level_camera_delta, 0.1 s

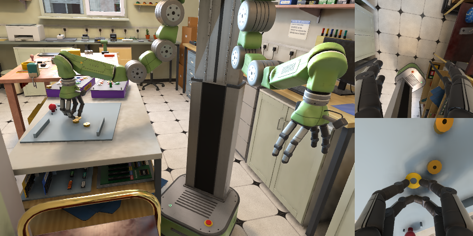R -477 471 1046, 0 100 0, -37 0 -93, 18, tips 18 -16 146, 18 18 146, -18 4 141, -18 -5 141. L 366 356 588, 0 100 0, -93 0 -37, 126, tips 18 74 147, 18 -74 147, -18 -74 147, -18 74 147. Base. Camera 494, 1 41 91, 100 -3 0

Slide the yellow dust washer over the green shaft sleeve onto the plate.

R502497504500500500485t500536478i500452467m500467476r500533476 L500500500 B500500500
